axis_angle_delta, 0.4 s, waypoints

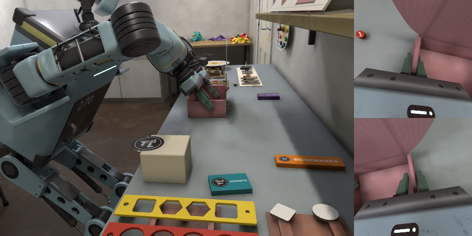R 533 53 50, 61 2 -79, 2 -100 -1, 22. L 541 261 27, 65 2 -76, 3 -100 0, 10. Base. Camera 621 -842 349, -21 91 -36, 98 20 -7

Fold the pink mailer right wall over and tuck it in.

right position: -2.0 -3.7 5.2; rotation: -0.01 1.00 0.06 7.5
left position: -0.1 -2.2 -0.1; rotation: -0.17 0.12 -0.98 0.6; gripper: 0.7
base: 0.0 0.0 0.0
